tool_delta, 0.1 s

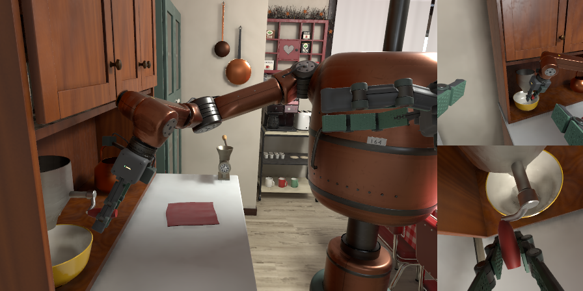R -257 356 652, -46 88 -12, 1 14 99, 22. L 138 61 409, -94 13 30, 33 33 89, 138. Camera 568, 1 25 97, 100 -3 0

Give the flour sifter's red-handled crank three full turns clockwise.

R530497439500501499496 L501500499500500500500
